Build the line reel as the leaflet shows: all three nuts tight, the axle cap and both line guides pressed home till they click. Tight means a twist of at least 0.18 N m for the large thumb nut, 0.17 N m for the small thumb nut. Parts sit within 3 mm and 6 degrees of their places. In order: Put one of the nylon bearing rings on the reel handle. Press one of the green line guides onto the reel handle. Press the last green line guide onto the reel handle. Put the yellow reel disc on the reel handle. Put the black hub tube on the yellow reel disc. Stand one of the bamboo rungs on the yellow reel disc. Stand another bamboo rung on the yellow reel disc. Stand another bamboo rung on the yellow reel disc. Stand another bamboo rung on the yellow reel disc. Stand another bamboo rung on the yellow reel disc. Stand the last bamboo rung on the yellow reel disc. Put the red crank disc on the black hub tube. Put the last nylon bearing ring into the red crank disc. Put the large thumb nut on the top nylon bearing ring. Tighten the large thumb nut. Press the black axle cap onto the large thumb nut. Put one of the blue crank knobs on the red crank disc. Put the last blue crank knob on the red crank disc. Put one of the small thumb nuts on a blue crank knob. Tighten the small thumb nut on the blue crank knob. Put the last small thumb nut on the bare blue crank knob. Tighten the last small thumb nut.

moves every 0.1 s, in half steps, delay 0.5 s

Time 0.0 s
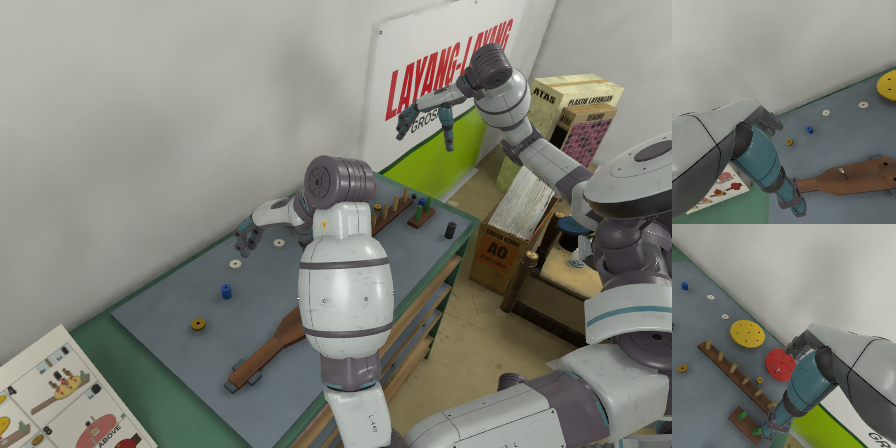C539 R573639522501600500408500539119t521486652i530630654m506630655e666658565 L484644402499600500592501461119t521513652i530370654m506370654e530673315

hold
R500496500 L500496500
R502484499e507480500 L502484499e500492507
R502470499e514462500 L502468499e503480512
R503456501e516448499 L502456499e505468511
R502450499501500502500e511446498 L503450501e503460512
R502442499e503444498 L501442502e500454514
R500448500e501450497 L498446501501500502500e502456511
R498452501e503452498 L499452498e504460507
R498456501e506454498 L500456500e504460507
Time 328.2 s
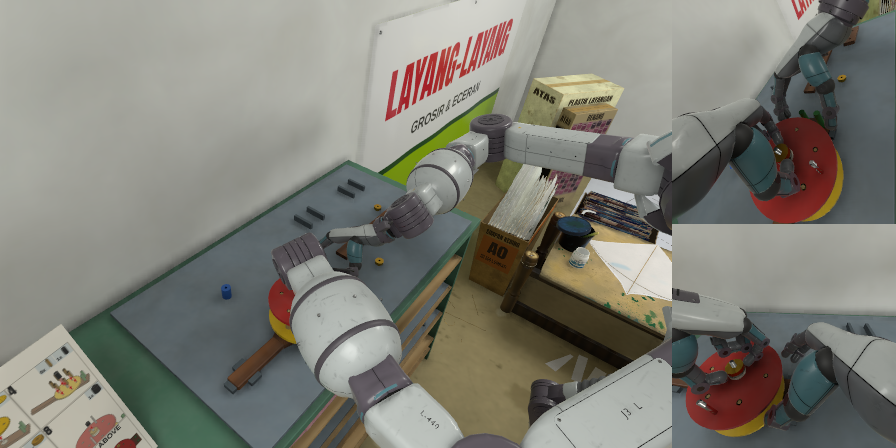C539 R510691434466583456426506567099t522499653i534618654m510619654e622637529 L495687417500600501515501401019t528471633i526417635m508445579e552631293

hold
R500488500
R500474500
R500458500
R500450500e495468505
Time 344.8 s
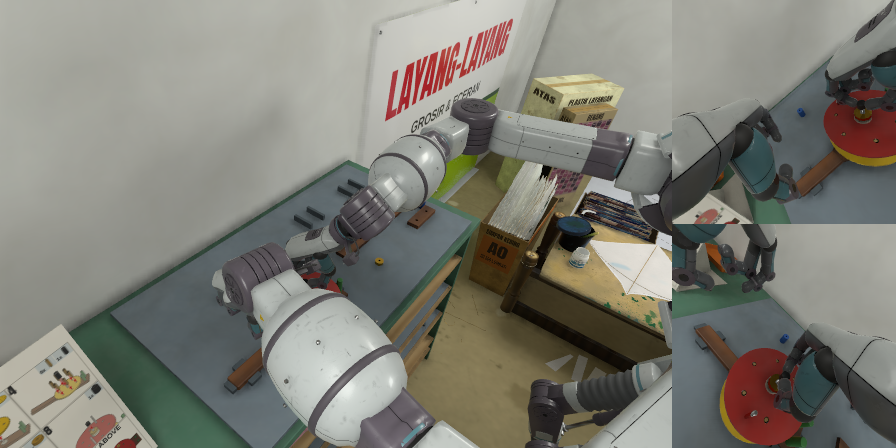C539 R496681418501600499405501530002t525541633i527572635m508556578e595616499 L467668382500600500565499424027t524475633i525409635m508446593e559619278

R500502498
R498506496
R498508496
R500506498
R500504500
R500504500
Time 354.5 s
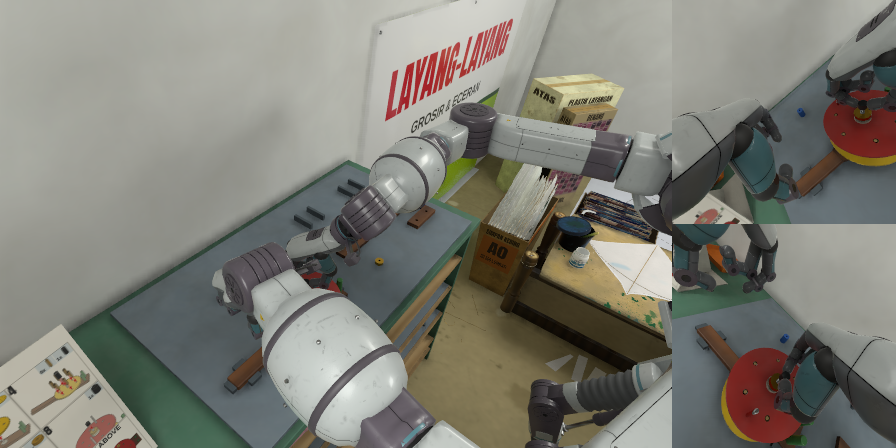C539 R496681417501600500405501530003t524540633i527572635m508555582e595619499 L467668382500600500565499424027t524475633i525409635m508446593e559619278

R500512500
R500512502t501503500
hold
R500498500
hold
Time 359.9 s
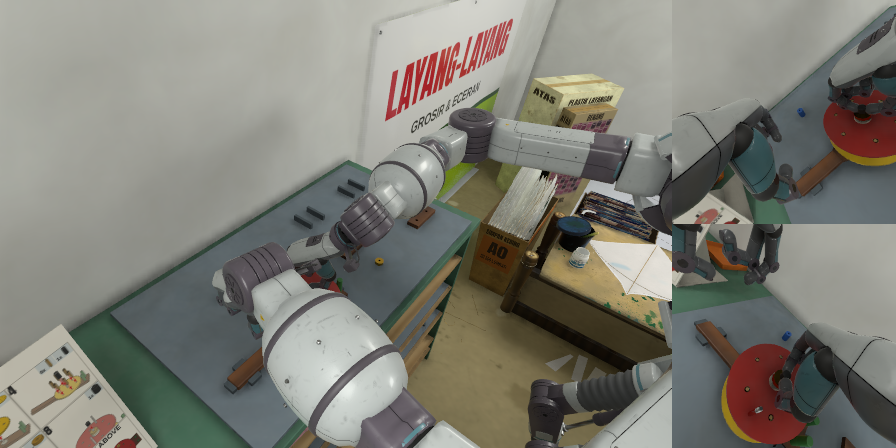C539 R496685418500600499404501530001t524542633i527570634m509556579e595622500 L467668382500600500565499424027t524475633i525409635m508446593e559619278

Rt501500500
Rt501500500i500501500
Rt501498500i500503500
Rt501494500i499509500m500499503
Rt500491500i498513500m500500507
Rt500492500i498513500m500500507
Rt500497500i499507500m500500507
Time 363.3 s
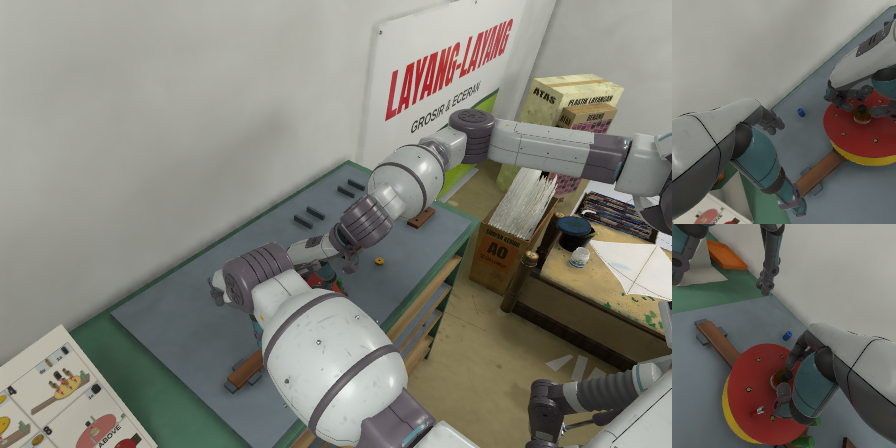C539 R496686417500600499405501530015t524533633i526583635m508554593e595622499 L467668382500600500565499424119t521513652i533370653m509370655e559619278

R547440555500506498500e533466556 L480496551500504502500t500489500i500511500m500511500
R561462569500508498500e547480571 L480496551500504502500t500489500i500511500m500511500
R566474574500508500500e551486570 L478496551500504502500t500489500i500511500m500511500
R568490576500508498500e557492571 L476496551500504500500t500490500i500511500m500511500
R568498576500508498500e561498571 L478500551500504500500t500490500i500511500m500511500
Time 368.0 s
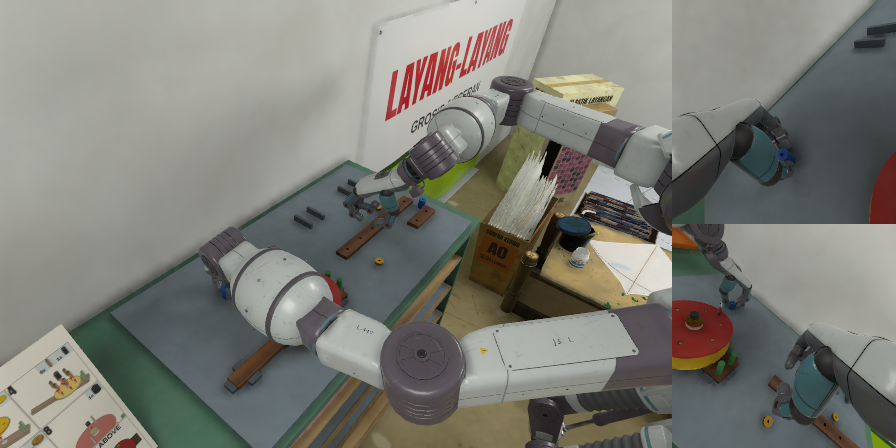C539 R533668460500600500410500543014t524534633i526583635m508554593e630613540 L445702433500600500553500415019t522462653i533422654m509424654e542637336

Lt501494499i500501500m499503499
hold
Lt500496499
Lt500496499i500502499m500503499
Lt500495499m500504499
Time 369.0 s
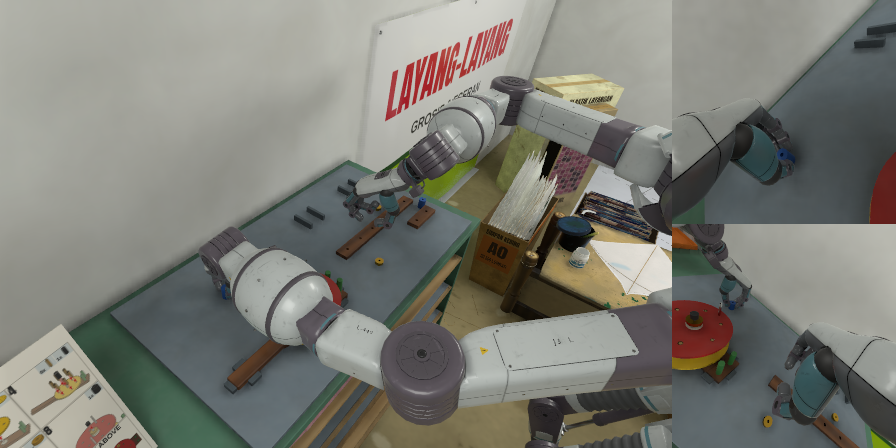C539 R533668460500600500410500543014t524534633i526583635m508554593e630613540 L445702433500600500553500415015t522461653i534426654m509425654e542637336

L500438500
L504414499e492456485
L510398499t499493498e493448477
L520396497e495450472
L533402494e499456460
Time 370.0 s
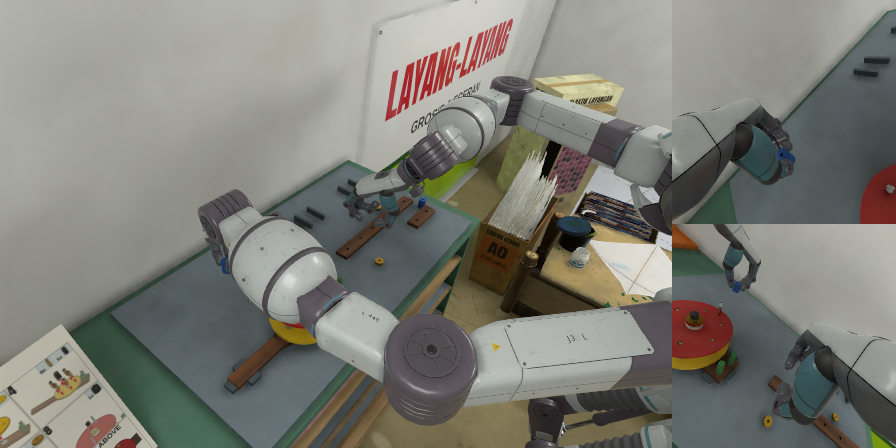C539 R533668460500600500410500543014t524534633i526583635m508554593e630613540 L448676432499600500553500415014t521460653i533427654m509425654e540626330

L589510485e519504441
L571518487e515508458
L541524493e509510477
L518524498e505506489
L504520499e502506498
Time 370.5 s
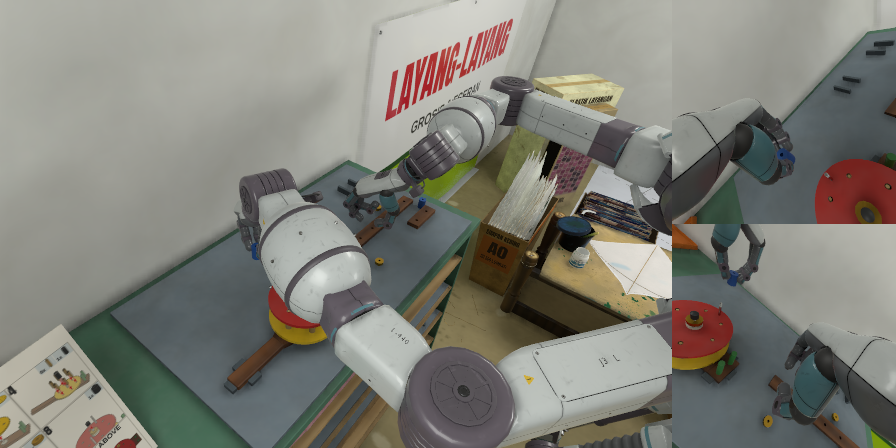C539 R533668460500600500410500543014t524534633i526583635m508554593e630613540 L470663429499600500554501416013t521460653i534427654m509425654e543618312

hold
hold
hold
hold
hold
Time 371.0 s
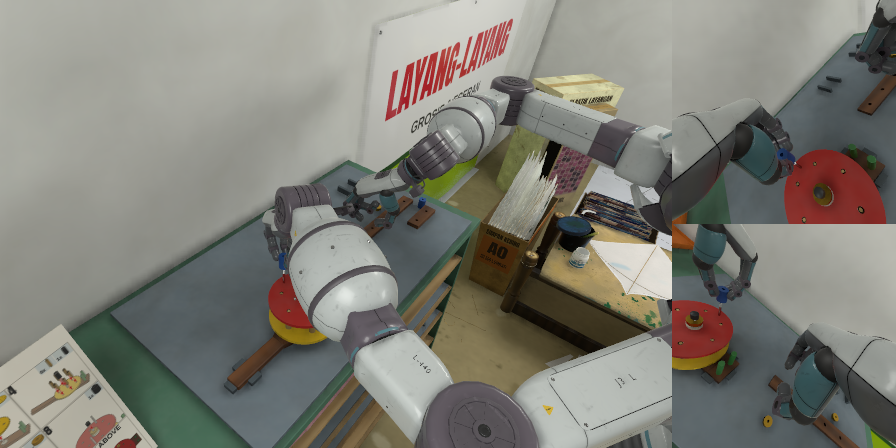C539 R533668460500600500410500543014t524534633i526583635m508554593e630613540 L483668426499600500553500415013t521460653i534427654m509425654e547620302

L500502500
L500508500
L500510500
L498510500
L498506500
L500506500
L500506500
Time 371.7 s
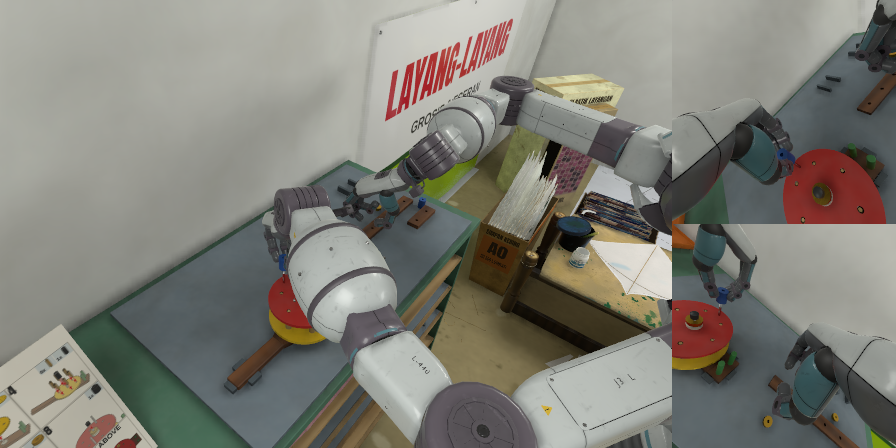C539 R533668460500600500410500543014t524534633i526583635m508554593e630613540 L483668426500600500553500415013t521460653i534427654m509425654e547620302

L500510500
L500510500
L500512500
L500512500
L502512500
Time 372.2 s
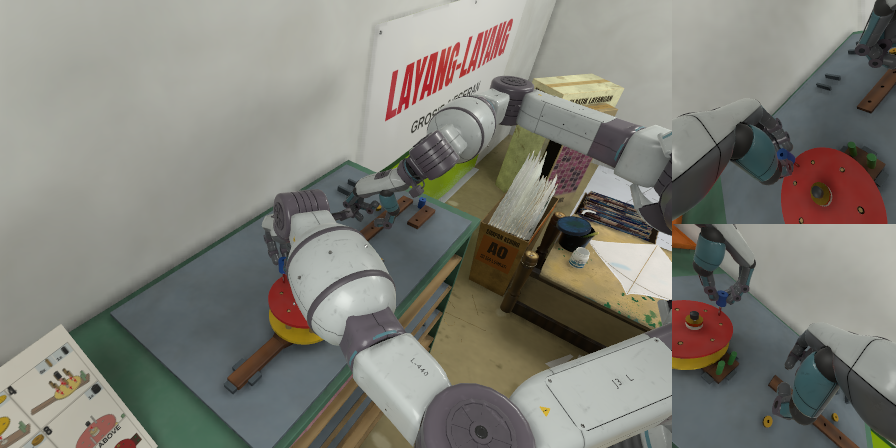C539 R533668460500600500410500543014t524534633i526583635m508554593e630613540 L482670426500600500553500415013t521460653i534427654m509425654e547621302

L502512500
L500512498
L500512498
L500510500
L500512500
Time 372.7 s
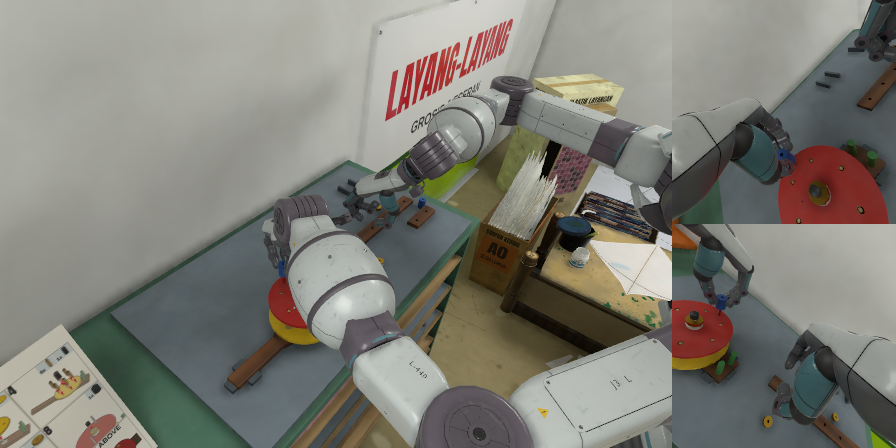C539 R533668460500600500410500543014t524534633i526583635m508554593e630613540 L482673426500600500553500415013t521460653i534427654m509425654e547623302

L500512500
L500512500
L500510500
L500512500
L500512500
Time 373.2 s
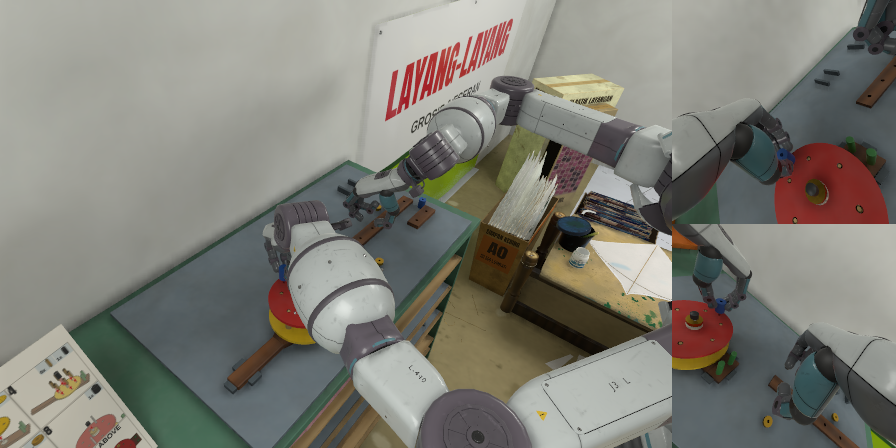C539 R533668460500600500410500543014t524534633i526583635m508554593e630613540 L482676426500600500553500415013t521460653i534427654m509425654e547624302

L500512500
hold
hold
L500502500t500493498i499503499m500504499
Lt500497500i500501500m500502500
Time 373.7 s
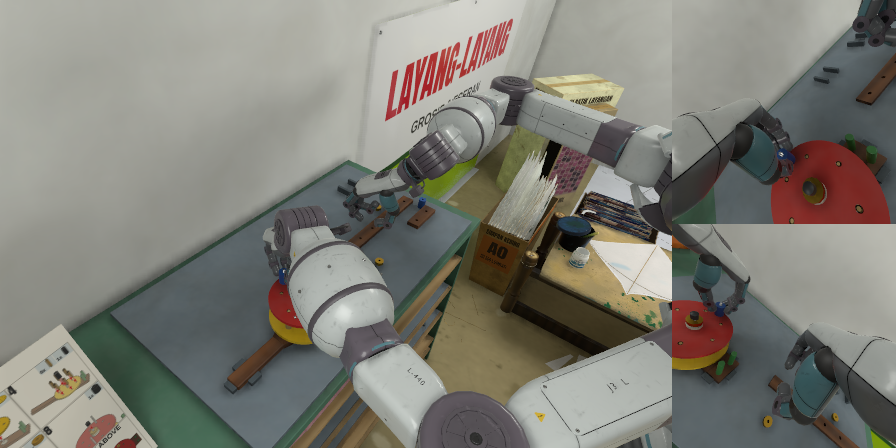C539 R533668460500600500410500543014t524534633i526583635m508554593e630613540 L482679426500600500553500415013t521460653i534427654m509425654e547625302

Lt500501500i500499500m500499500
hold
Lt500501500i500499500
Lt500501500i500499500m500499500
Lt500502500i500497500m500497500
Lt500506500i500492500m500493500
Lt500508500i500490500m500491500
Lt500505500
Lm500497500
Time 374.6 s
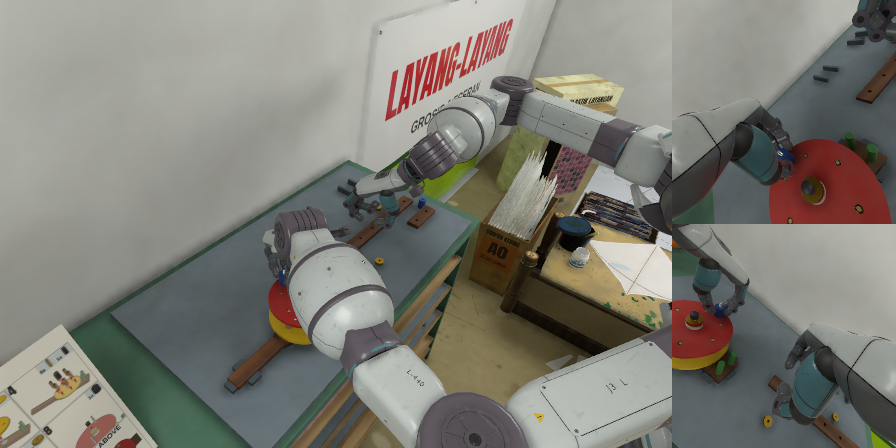C539 R533668460500600500410500543014t524534633i526583635m508554593e630613540 L482681426500600500553500415017t521462653i534426654m509424654e547626302

hold
hold
hold
hold
hold
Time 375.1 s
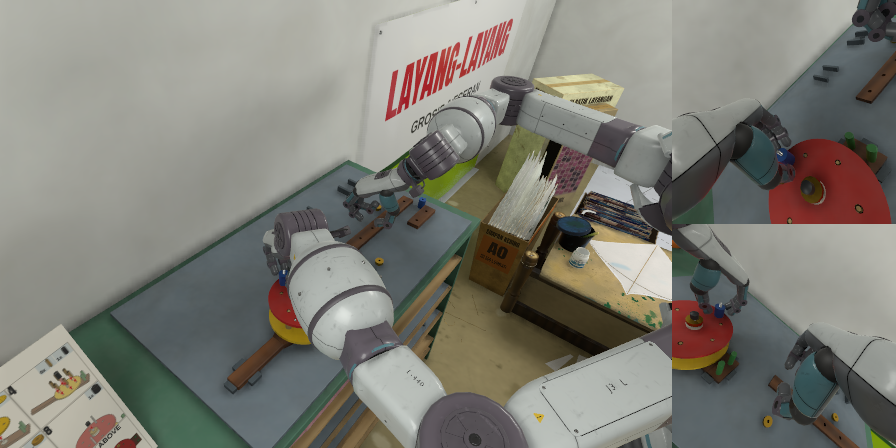C539 R533668460500600500410500543014t524534633i526583635m508554593e630613540 L482681426500600500553500415033t521469653i534416654m509415654e547626302

Rt500499501i500501501
Rt501494508i500508510m499501509
Rt500479518i501525519m498512535
Rt500465519i503538517m499545556
Rt500465512i507536507m501572549
Rt499474502i507520499m502555526
Rt497487498i505507498m502532503
Rt497493498m501513499
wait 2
Rm500502500
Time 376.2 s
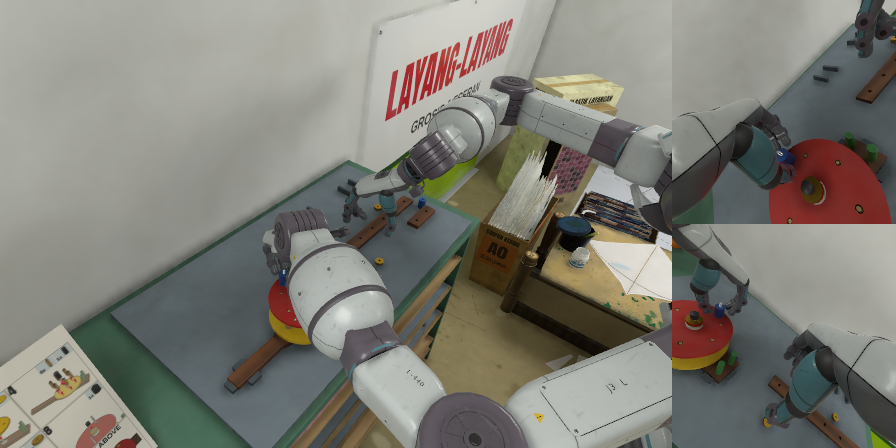C539 R533668460500600500410500543087t524500654i528622655m507594650e630613540 L482681426500600500553500415034t521469653i534415654m509414654e547626302

R505500507500498500500t500503501i500493501m500496500 L500492500
R515500520500494500500t500506501i500490501m500492500 L500476500e498484498
R527498539500490500500t500509501i500488501m500489500 L500458498e498474496
R540496559500484500500t500510500i501489500m500489500 L499444496
R549496572498480500500t500511500i500489500m500489500e598494554 L494442481
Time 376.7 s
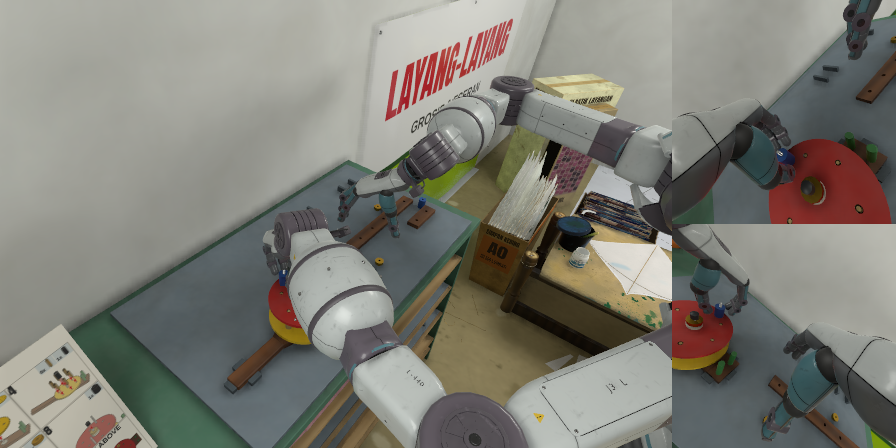C539 R533668460500600500410500543119t521486652i533629653m509630654e630613540 L482681426500600500553500415034t521469653i534415654m509414654e547626302

R554498578498478498500t500511500i500489500m500489500e607494553 L482454450500496500500
R552498578498476498500t500511500i500489500m500489500e609496547 L470468423500492500500
R552496576500476500500t500511500i500489500m500489500e608496539 L466480406500490498500
R552498576500478500500t500511500i500489500m500489500e607498533 L465494400500490498500
R552496578498478500500t500511500i500489500m500489500e606496525 L463494400500490500500
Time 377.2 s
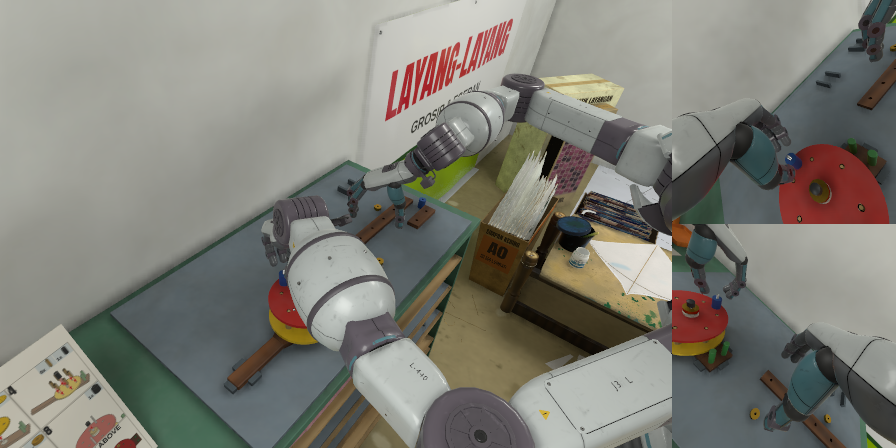C539 R540667470500600501406500534098t521497653i534614655m509617654e640613546 L482671425500600500553500415034t521469653i534415654m509414654e547622301

R554500578498478498500t500511500i500489500m500489500e605496521 L465504402498490498500
R552498578498478498500t500510500i500495500m500489500e601496516 L466506408498490498500
R552498578500478498500t500509500i500495500m500495500e598496512 L470510421500492500500
R552498578500478500500t500509500i500496500m500495500e596496506 L479514444
R552498578498478500500t501500500i500498500m500499500 L488514469
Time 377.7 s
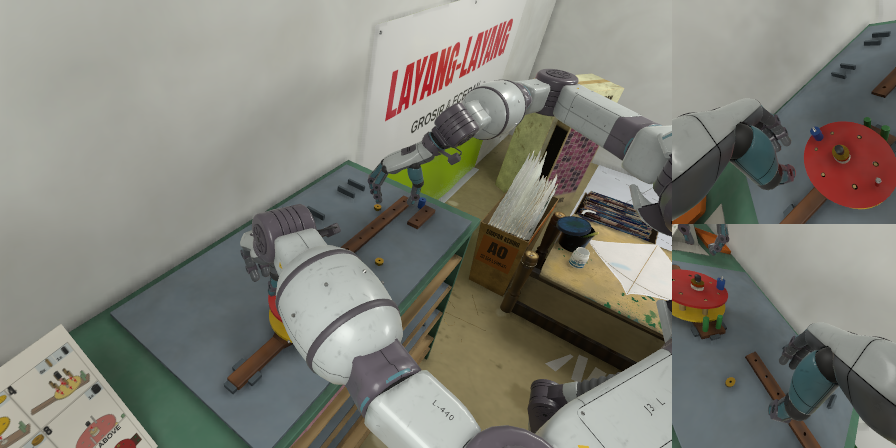C539 R554667491500600500401500513064t521514653i533596655m509600654e669612558 L474665403500600500560500420034t521469653i534415654m509414654e552619289

R552498578498478498500t501508499i500493499m500493499 L495506489
R552504578500476498500t500501500i500499500m500498500 L500504498
R550512578500474500500t500503500i500499500
R550524574498472500500i500503501
R545538569500472498500
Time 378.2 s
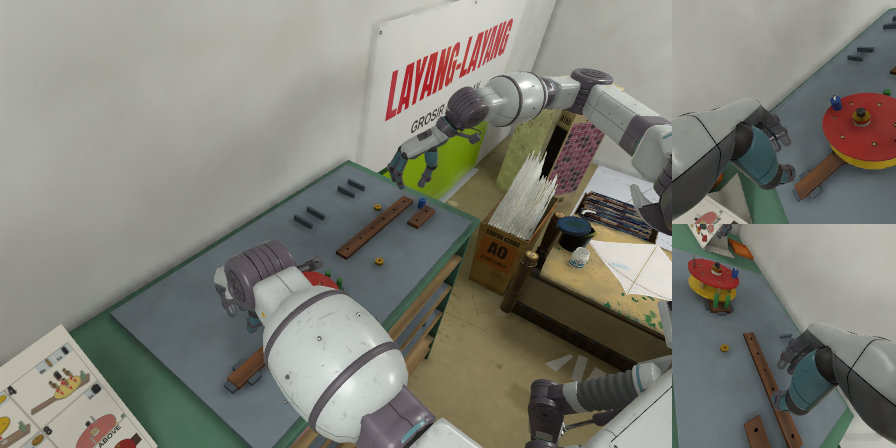C539 R568666511500600500400500492038t521528653i533586655m509588654e696611562 L467667383500600500564500424034t521469653i534415654m509414654e559619279

R540554559500478498500t499500500i500501500
R532570548
R523580537
R515586522
R510580513e496508501
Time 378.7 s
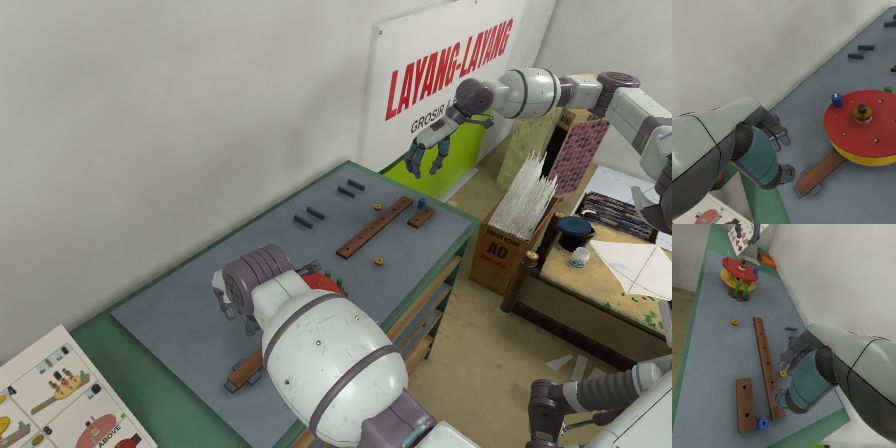C539 R582669532500600500405499469034t522531653i534585655m509585654e716611561 L467668382500600500564500424034t521469653i534415654m509414654e559619278

R504562503e494504501
R500536502
R500516500
R500506500500498500500
hold
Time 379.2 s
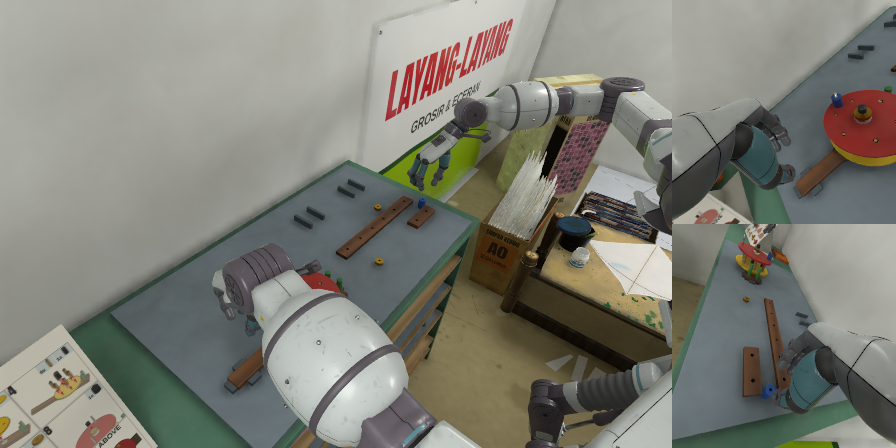C539 R588689542501600499407500462034t521531653i534585655m509585654e722614560 L467668382500600500564500424034t521469653i534415654m509414654e559619278

hold
hold
R500514498
R500530498
R500538500
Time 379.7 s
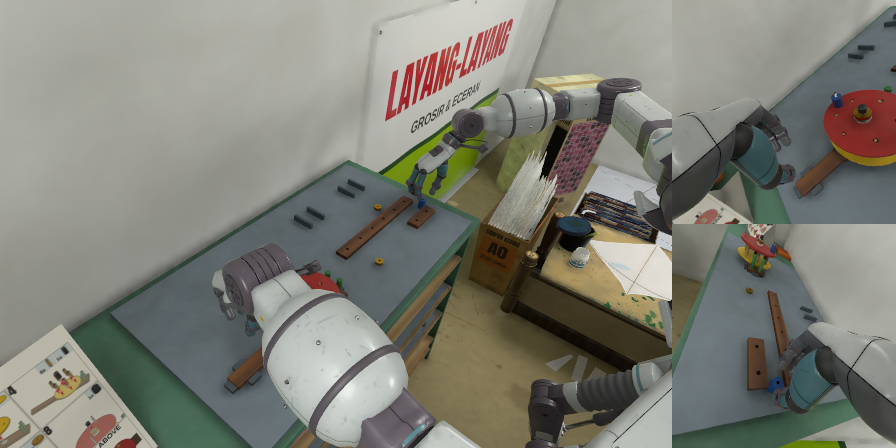C539 R589696543500600500408500462034t521531653i534585655m509585654e721615560 L467668382500600500564500424034t521469653i534415654m509414654e559619278

R500534500
R502522500
hold
R500500502
Rt500501500i500498500m500499500
Rt500504500i500495500m500495500
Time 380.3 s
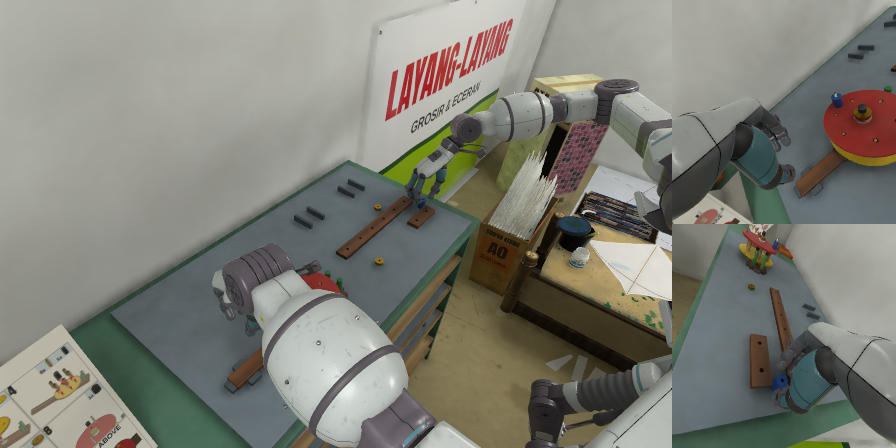C539 R588701542501600500408500462034t521531653i534585655m509585654e719616560 L467668382500600500564500424034t521469653i534415654m509414654e559619278

Ri500495500
Rt500504500i500495500m500495500
Rt500504500i500495500m500495500
Ri500495500m500495500
Rt500503500i500495500m500495500
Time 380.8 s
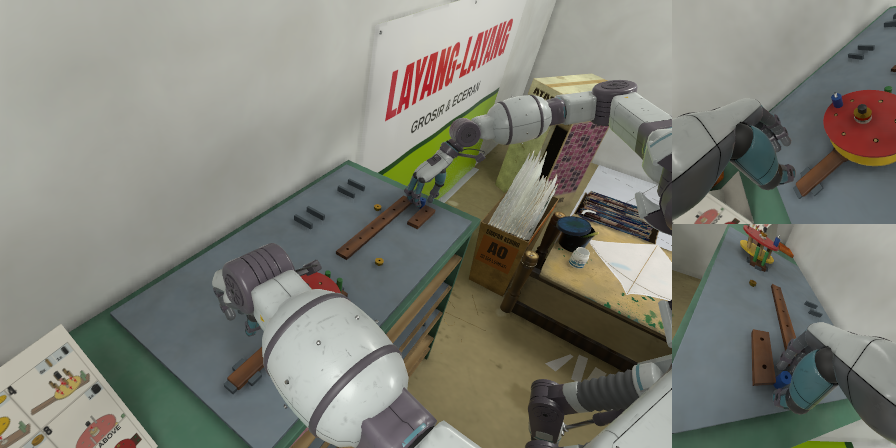C539 R589704542500600500408500462034t521531653i534585655m509585654e719617560 L467668382500600500564500424034t521469653i534415654m509414654e559618278

Rt500504500i500494500m500501500
Rt500504500i500494500
Rt500499500i500499500m500499500
Rt501503499i499498498m500496499
Rt501504498i499498498
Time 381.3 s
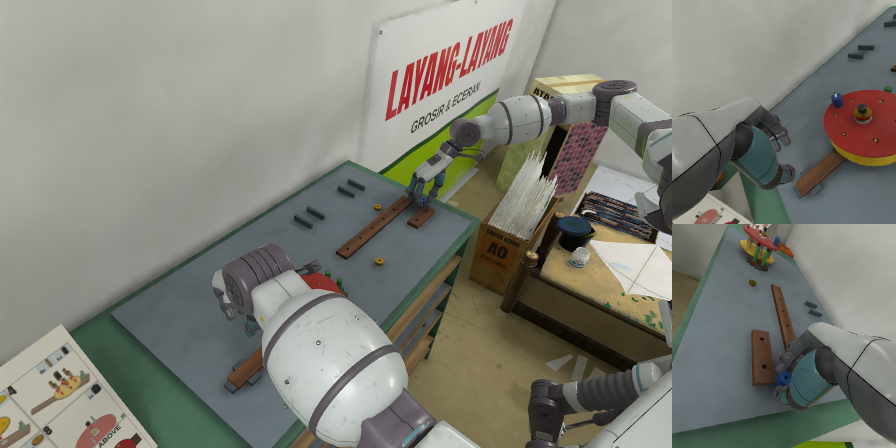C539 R589704542500600500408500462020t521537653i534577655m509577654e719617560 L467668382500600500564500424034t521469653i534415654m509414654e559619278

Rt501505499
Rt501505499
Rt501506499i500497499m500497499
hold
hold
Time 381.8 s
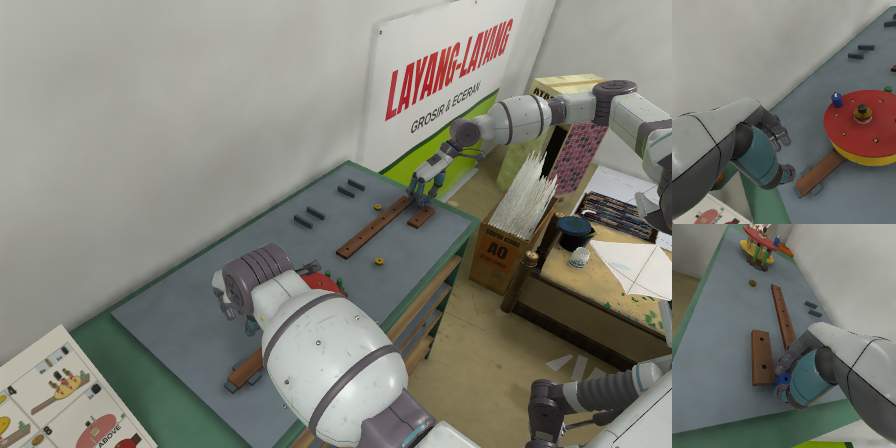C539 R589704542500600500408500462016t521538653i534573655m509576655e719617560 L467668382500600500564500424034t521469653i534415654m509414654e559619278

R500482500
R500462498
R498434496
R497412492
R492400487
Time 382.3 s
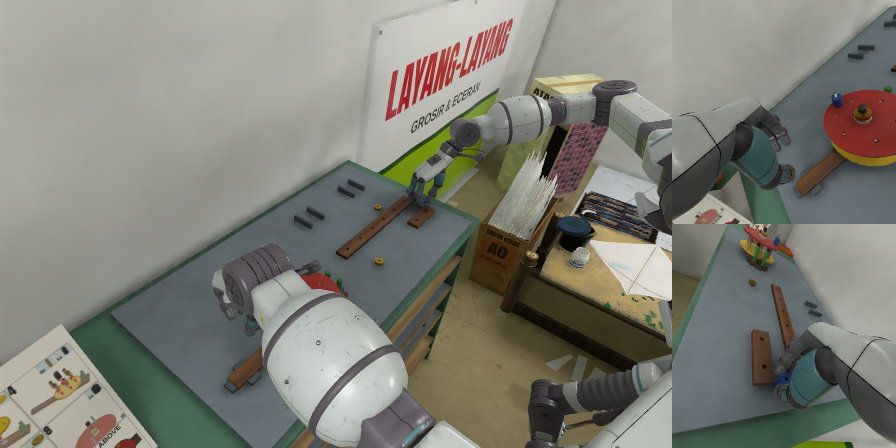C539 R589704542500600500408500462014t521539653i534573654m509576654e719617560 L467668382500600500564500424034t521469653i534415654m509414654e559619278

R487398477
R479400464t501507498i499497499m500496498e484480504
R472408453500502500500t501508498i499496499e474480505
R462422438500504500500
R456440425500508500500m500496499
